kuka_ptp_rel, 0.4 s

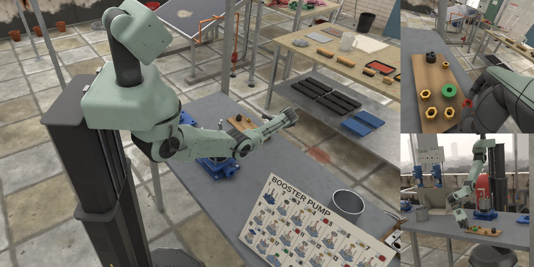R joints -43 51 41 32 -69 -33, 525 598 28, -26 3 -96, 23 97 -3, 7, tips 22 37 128, 24 73 130, 8 53 79, -13 50 71. Torso joints 643. Base. Camera 238 -606 1049, -5 76 -65, 100 6 0

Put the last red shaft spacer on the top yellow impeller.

PTP_REL {A1 0.00, A2 -0.10, A3 1.08, A4 -0.20, A5 -0.84, A6 0.55}
GRIP(4.2)
SET_torso({t1 33.2})
